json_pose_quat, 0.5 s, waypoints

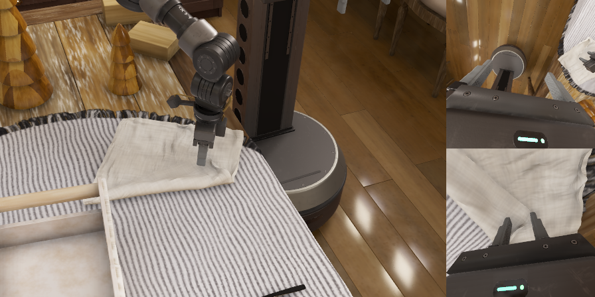R 466 -490 32, -5 -7 -100, -87 49 1, 40. L 448 -89 352, 0 0 -100, 0 -100 0, 110. Camera 1446 -900 1037, -66 31 -68, 40 92 3
{"right": {"position": [0.466, -0.490, 0.032], "rotation": [0.038, 0.503, -0.863, 0.019], "gripper": 0.040}, "left": {"position": [0.448, -0.089, 0.352], "rotation": [0.000, -1.000, -0.001, 0.001], "gripper": 0.110}}

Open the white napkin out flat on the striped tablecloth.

{"right": {"position": [0.473, -0.493, 0.015]}, "left": {"position": [0.448, -0.090, 0.352]}}
